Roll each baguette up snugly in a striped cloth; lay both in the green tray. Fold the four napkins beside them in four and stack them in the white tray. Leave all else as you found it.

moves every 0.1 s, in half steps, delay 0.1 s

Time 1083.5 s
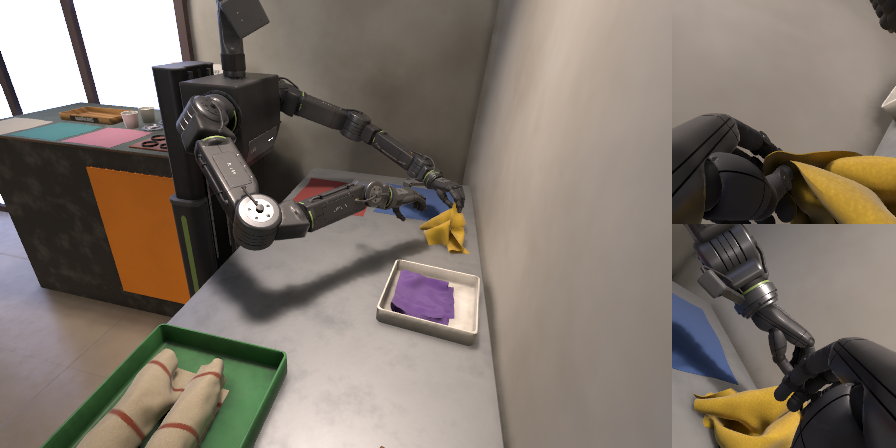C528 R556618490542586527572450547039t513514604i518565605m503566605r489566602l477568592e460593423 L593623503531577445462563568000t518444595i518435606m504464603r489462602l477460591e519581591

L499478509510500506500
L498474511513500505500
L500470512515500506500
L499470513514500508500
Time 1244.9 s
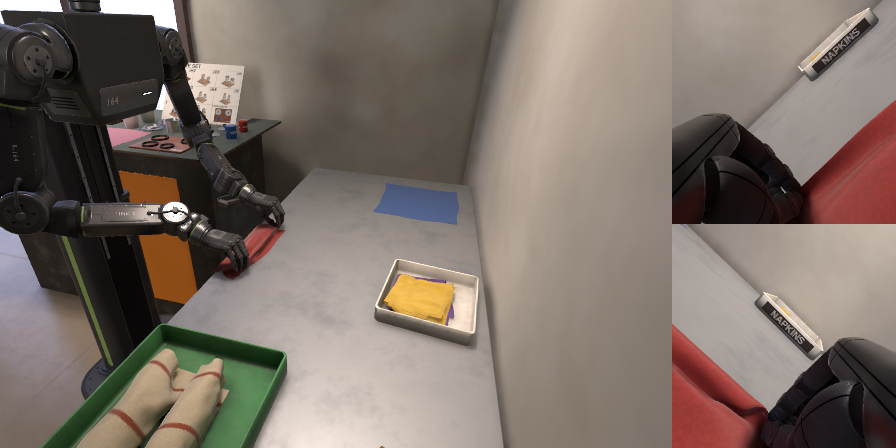C528 R443640452543590491588456482000t513533603i514546605m503543605r489538602l477540592e337592431 L457639505542590486415544528000t514462602i516452605m503454604r489458602l477456592e379588578

R497500501
R495500501500502500500 L497500501
R490500501 L496500502
R487498502 L495500501
R482500503500504500500 L495500501
R481500505 L495500501
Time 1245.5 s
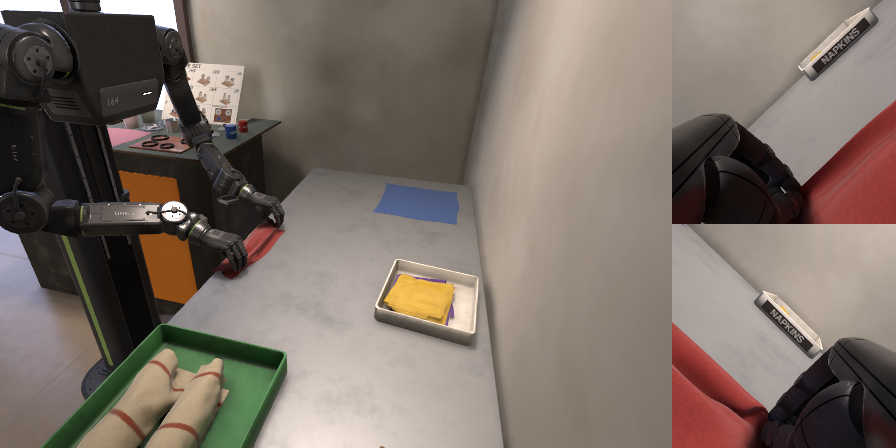C528 R442640453543590491588456481000t513533603i514546605m503543605r489538602l477540592e336592432 L457640505542590486415544528000t514462602i516452605m503454604r489458602l477456592e379588578

R481500505500504500500e486498504 L495500501
R484500504e488498500
R485500503500502500500e491498499 L496498502
R490500501500502500500
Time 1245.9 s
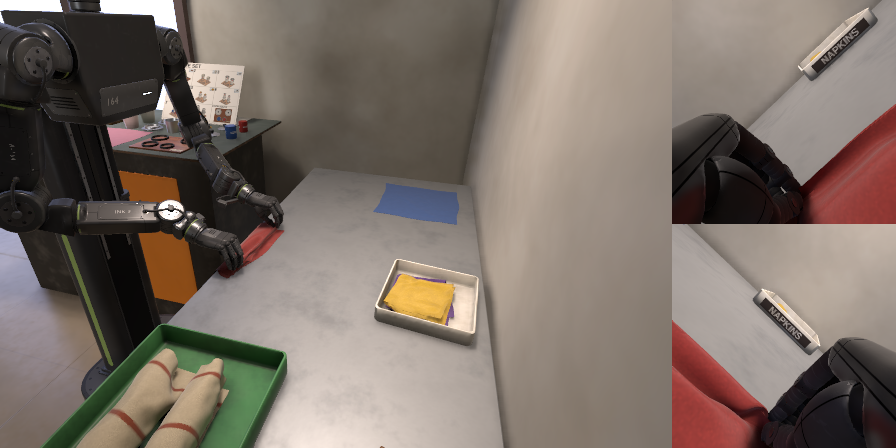C528 R439640454543590490587456479000t513533603i514546605m503543605r489538602l477540592e333592433 L456640505542590486415544528000t514462602i516452605m503454604r489458602l477456592e379588578

R493500500 L497500501
L497500501
hold
hold
hold
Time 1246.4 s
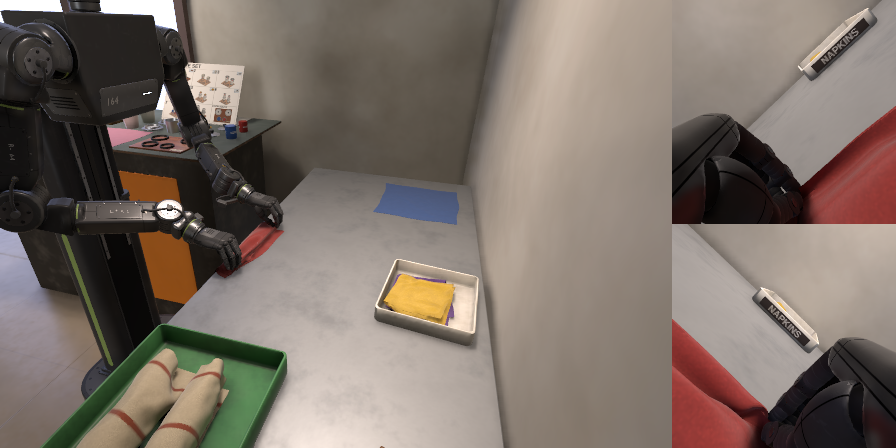C528 R438640454542590490587456478000t513533603i514546605m503543605r489538602l477540592e332592433 L456640505542590486415544528000t514462602i516452605m503454604r489458602l477456592e378588578

R496498500
R492498502
R487498502
R487500502
R490500501
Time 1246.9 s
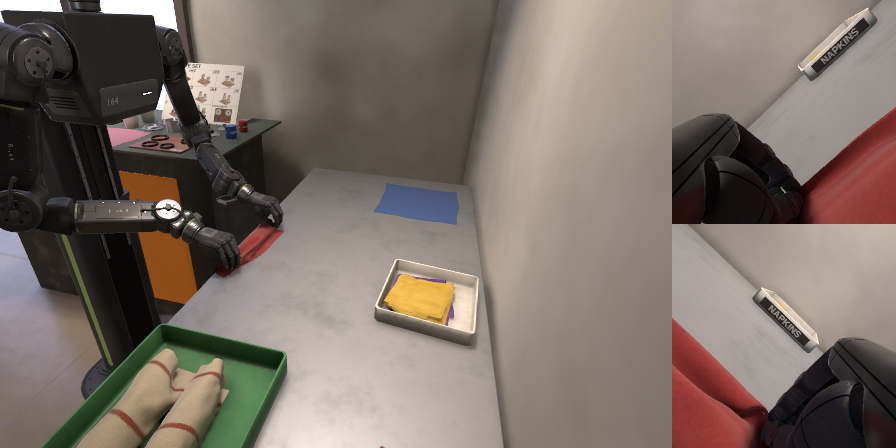C528 R437640454542590490587456478000t513533603i514546605m503543605r489538602l477540592e332592433 L456640505542590486415544528000t514462602i516452605m503454604r489458602l477456592e378588578

hold
hold
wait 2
Rt502517493i503487495m501495498r500501500l499502500
Rt500506498i503496498m500503499r499508501l497511501
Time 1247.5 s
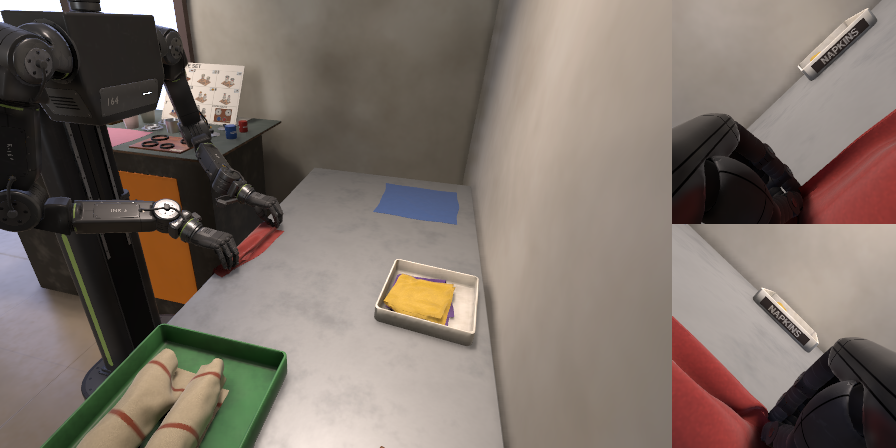C528 R436640454542590490587456478000t513533603i514546605m503543605r489538602l477540592e331592433 L456640505542590486415544528000t514462602i516452605m503454604r489458602l477456592e378588578

Rt499492501i502508500m500512500r499516501l499516500
Rt497487502i500512500m500513500r499517500l500515500
Rt498486502i500512500m500511501r501512500
Rt499492501i500506500m500505500r501506499l501506499
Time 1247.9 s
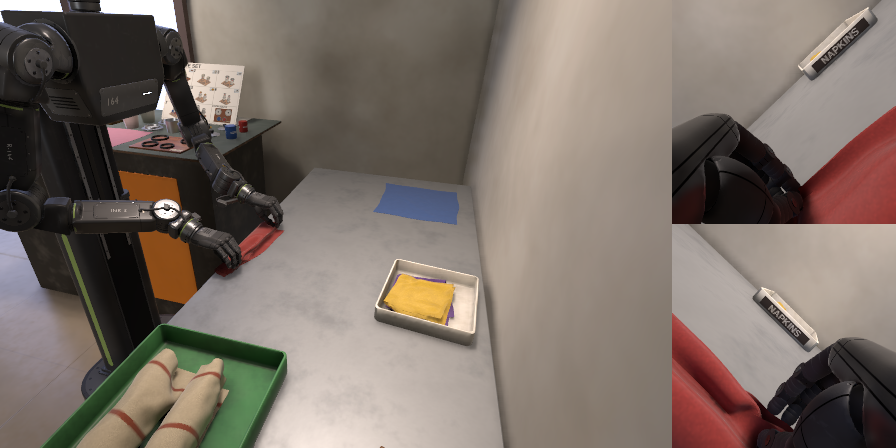C528 R436640454542590490587456478017t513525604i518555606m503555605r488555603l476556593e331591433 L456640506542590486415544528000t514462602i516452605m503454604r489458602l477456592e378588578

Rt500497500l501503499
Rr500501500
hold
hold
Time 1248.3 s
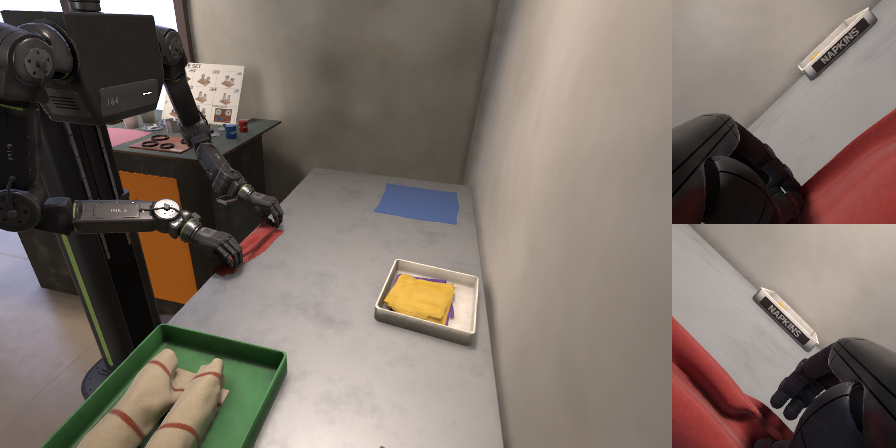C528 R436640454542590490587456478024t513521604i518558605m503558605r489559602l477560592e331591433 L456640506542590486415544528000t514462602i516452605m503454604r489458602l477456592e378588578

Rt500498500
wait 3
Rt499498500
R498492499
R497484498499498497500
R494472494500494496500
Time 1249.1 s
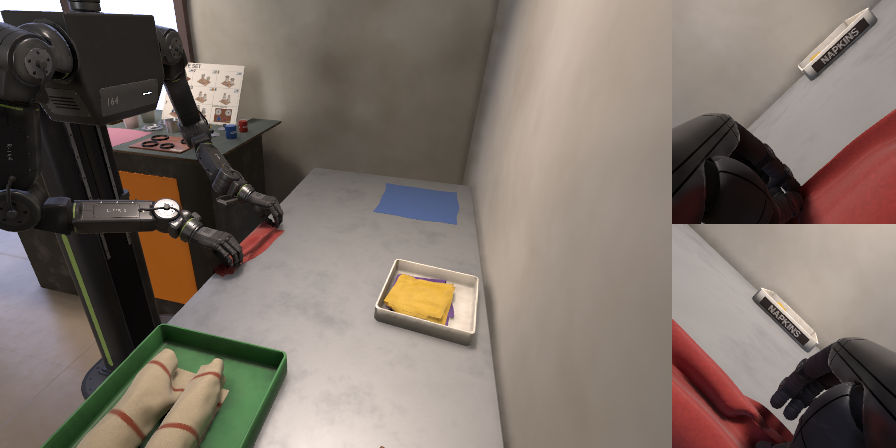C528 R436639454542590490587456478026t512520604i518558605m503558605r489559602l477560592e331591433 L456640506542590486415544528000t514462602i516452605m503454604r489458602l477456592e378588578

R493464491499492495500t500501500
R495462492499492495500
R497470494
R498480496
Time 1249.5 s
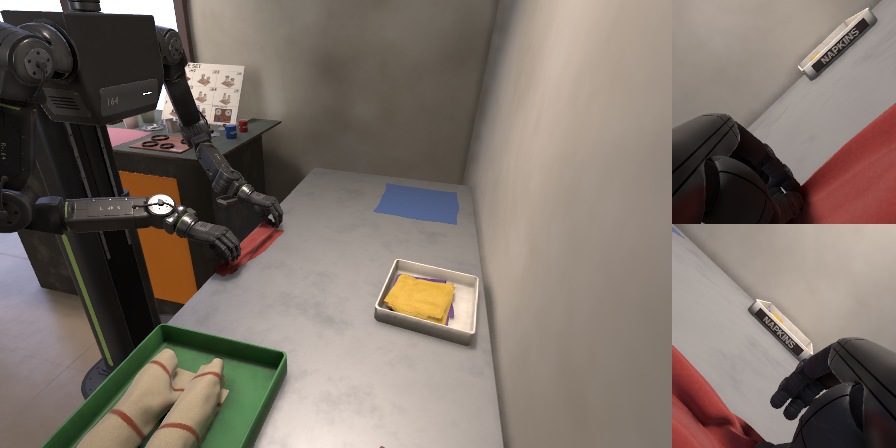C528 R436634453545589491587454482025t512520604i518558605m503558605r489559602l477560592e329590429 L456640506542590486415544528000t514462602i516452605m503454604r489458602l477456592e378588578

hold
hold
hold
hold
R497500498499496497500t500494500i500506500m500506500r500506500l500506500
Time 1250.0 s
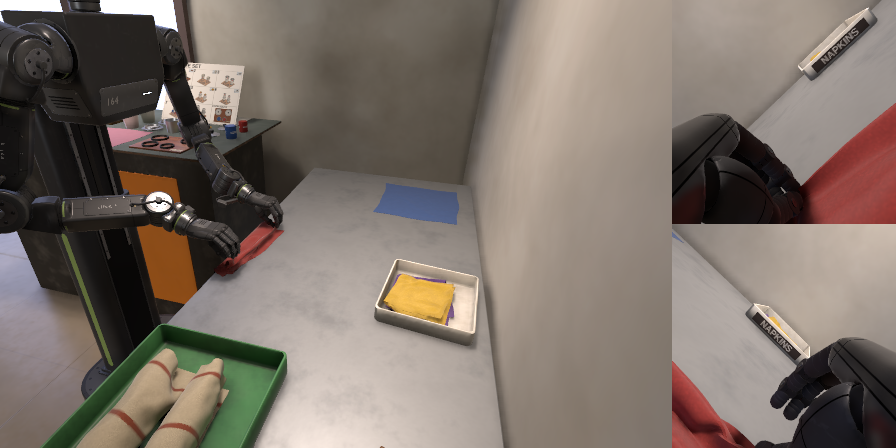C528 R436632453546588491587453483025t512520604i518558605m503558605r489559602l477560592e328590428 L456640506542590486415544528000t514462602i516452605m503454604r489458602l477456592e378588578

R491498495500494496500t500488500i500512500m500512500r500512500l500512500
R486498489500490493500t500484500i500516500m500516500r500513500l501513500
R480496486501486491500t500485500i500514500m500514500r500514500l501511499
R474496480501482487500
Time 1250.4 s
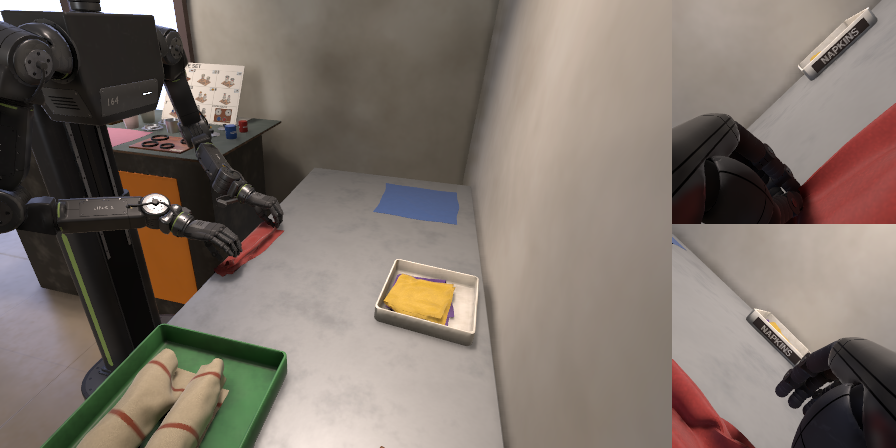C528 R434632452548587493586451486053t512507604i518572606m503572605r489571603l477573592e327589427 L456640506542590486415544528000t514462602i516452605m503454604r489458602l477456592e378588578

R469494477500476484500l500503499
R466494475501472479500l499503499e454474475
R462496473499470478500e452474488
R463504476501468479500e474470457
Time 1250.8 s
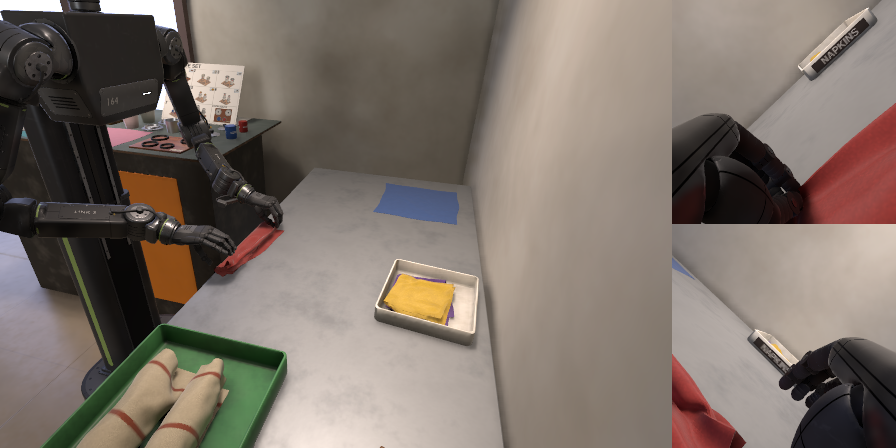C528 R430630448557582500582443498065t512500604i518578606m503578605r489578603l477579590e321585421 L456640506542590486415544528000t514462602i516452605m503454604r489458602l477456592e378588578

R465514481500468481500
R471522485502466480500
R475528488503466479500
R479532488505468480500
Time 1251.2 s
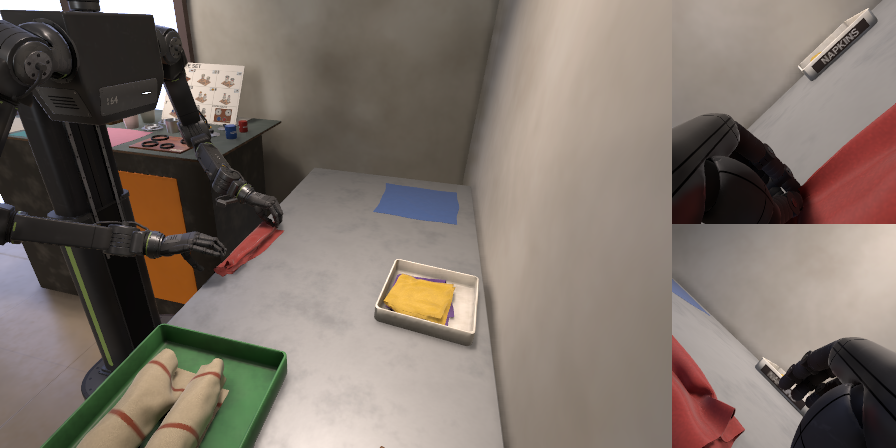C528 R425633446566575511574434512065t512500604i518578606m503578605r489578603l476580590e320580410 L456640506542590486415544528000t514462602i516452605m503454604r489458602l477456592e378587578

R482534492506468482500
R484530495506472485500
R488526497504476489500
R491520499503482490500
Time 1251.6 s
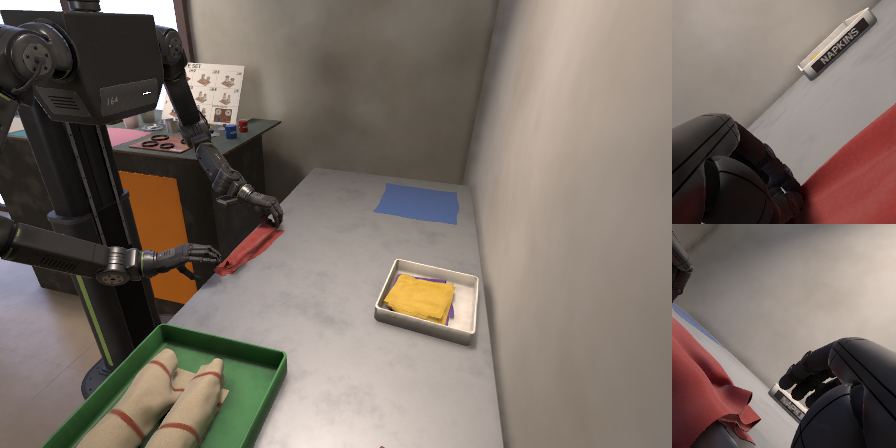C528 R422638444570567524564426522065t512500604i518578606m503578605r489578603l476580590e332575398 L456640505542590486415544528000t514462602i516452605m503454604r489458602l477456592e378587578

R494514499501488494500
hold
hold
hold
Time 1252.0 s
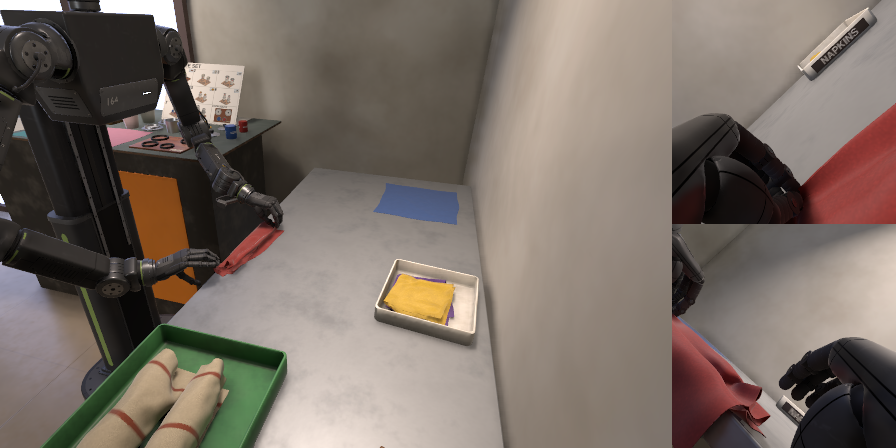C528 R421640444571564530559423525065t512500604i518578606m503578605r489578603l476580590e336575396 L456640505542590486415544528000t514462602i516452605m503455604r489458602l477456592e378587578

hold
hold
hold
R499500502
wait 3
R501502505502498497500t500495500i500506500m500506500r500506500l500504498e514504499
R506506510504494493500t500490499i500509499m500511500r500511500l500507496e527506502
R512510514505490487500i500508499r500508500e544512508
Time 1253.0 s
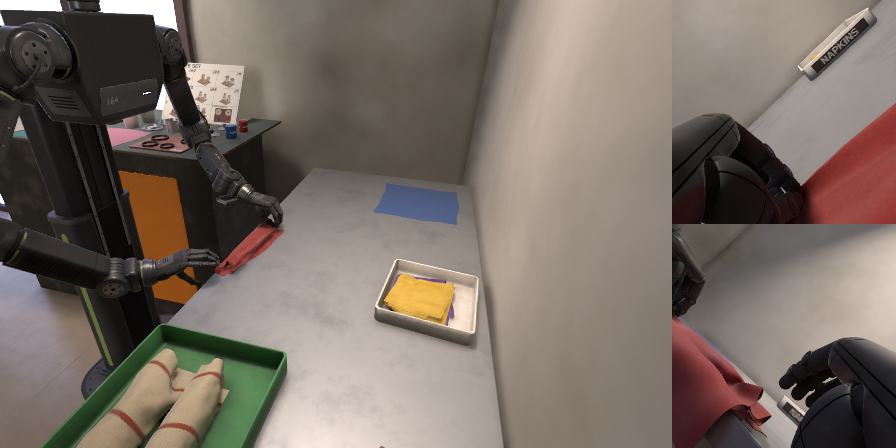C528 R421640445571564530559423525068t512499604i518580606m503579605r489580603l476581590e337576396 L456640505542590486415544528000t514462602i516452605m503454604r489458602l477456592e378587578

R518512517506488485500r500504499e553516513
R519512518505490487500e550516513
R521508519e541512513
R521504519502498497500e532510512
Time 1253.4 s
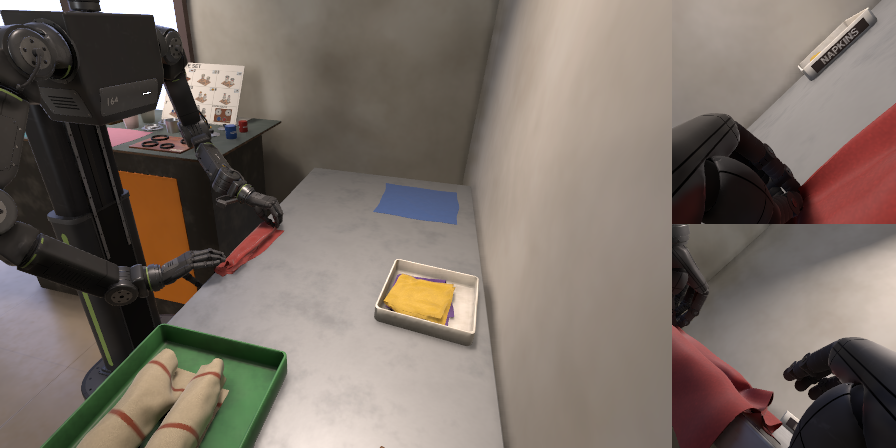C528 R424642447573558536552418525081t512490603i518588605m503588605r489588602l477584588e345578398 L456640505542590486415544528000t514462602i516452605m503454604r489458602l477456592e378588578

R520502517e527506509
R518502517e524506507
R515500518e519504507
R511500520
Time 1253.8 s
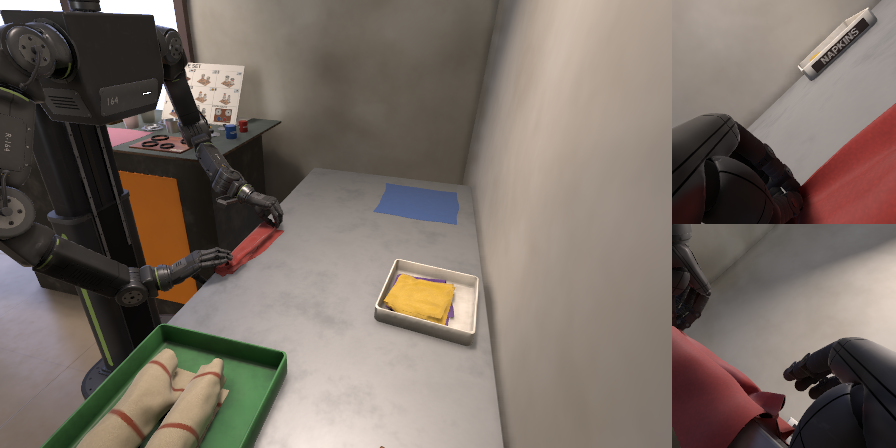C528 R428643450574556538550417525081t512490603i518588605m503589605r489589602l477584588e350579400 L456640505542590486415544528000t514462602i516452605m503454604r489458602l477456592e378588578

R508500521
R506500522
R504498521
R503498523
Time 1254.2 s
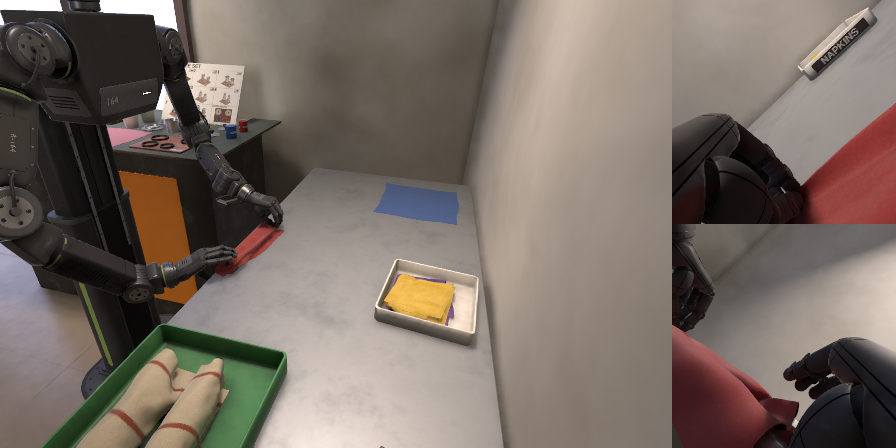C528 R430643453574556538550417525081t512490603i518588605m503589605r489589602l477584588e352580401 L456640505542590486415544528000t514462602i516452605m503454604r489458602l477456592e378587578

R503498523
R503498523
R502498520
R500498519
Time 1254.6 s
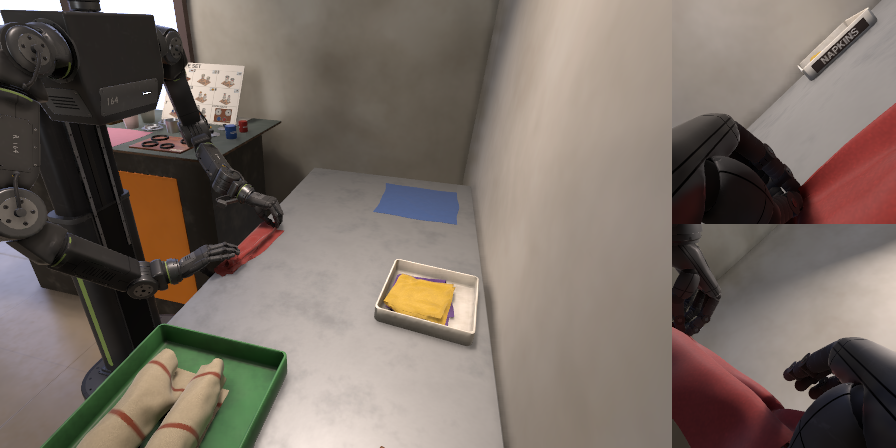C528 R431643457574556538550417525081t512490603i518588605m503589605r489589602l477584588e352581403 L456640505542590486415544528000t514462602i516452605m503454604r489458602l477456592e378587578

R497496517
R494494515
R490492513
R489490510
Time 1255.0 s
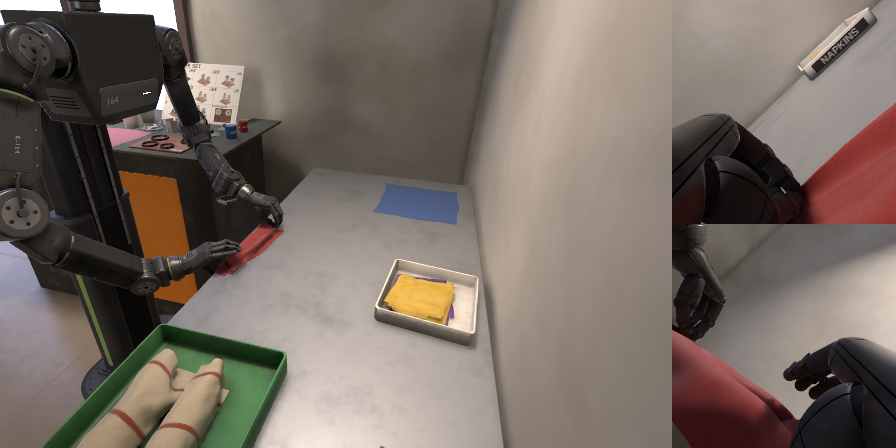C528 R431643460574556538550417525081t512490603i518588605m503589605r489589602l477584588e352582404 L456640505542590486415544528000t514462602i516452605m503454604r489458602l477456592e378587578

R490488508
R493486508
R494486506
R495488504
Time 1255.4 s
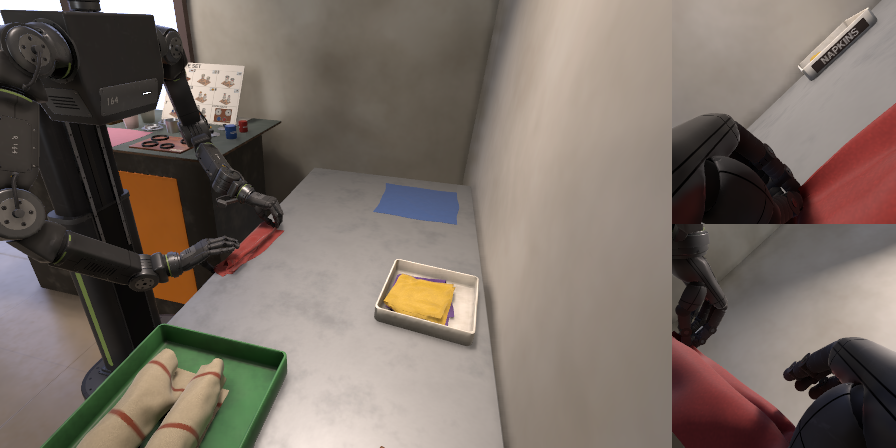C528 R429641461574556537550417525081t512490603i518588605m503589605r489589602l477584588e350582403 L456640505542590486415544528000t514462602i516452605m503455604r489458602l477456592e378587578

R496490502
hold
hold
hold
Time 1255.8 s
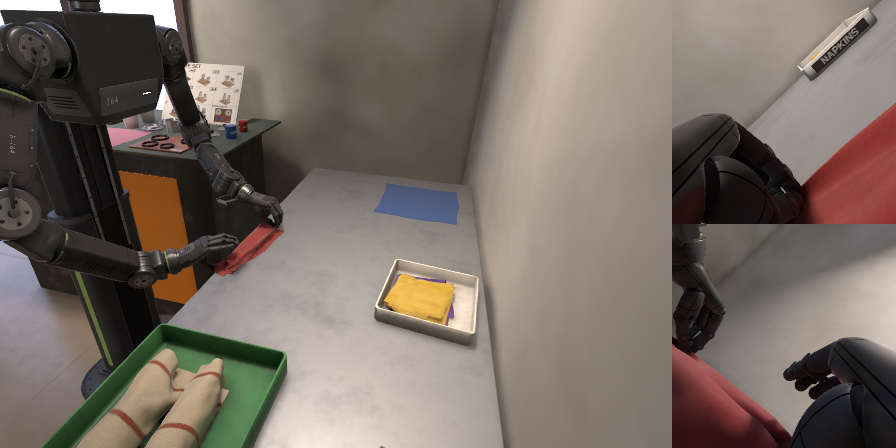C528 R429639462574556538550417525081t512490603i518588605m503589605r489589602l477584588e350581402 L456640505542590486415544528000t514462602i516452605m503454604r489458602l477456592e378587578

hold
R495498501500504500500t500510501i500495501m500494500r500493500l500494503
R492496502499508502500t500515501i500489501m500489500r500488500l500489504
R486494504498518503500t500514501i500488500m500488500r500487500
R483494506498524503500t500505500i500490499m500488500r500494500l500497501
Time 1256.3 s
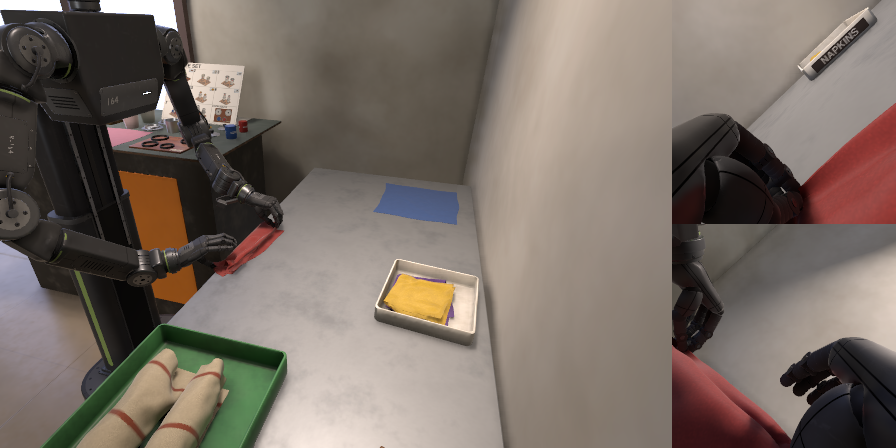C528 R428639462574557535552418524066t512501604i518579606m503580605r489579602l477576591e349581402 L456640505542590486415544528000t514462602i516452605m503454604r489458602l477456592e378587578

R484494504498524503500t500505500i500497500m500495500r500494500l500499500
R485496503498520503500t500501500m500499500r500495500l500498500
Rt501508500i500497500m500499500r500494500l500496500
Rt500502500i500498500m500498500r500499500l499500500
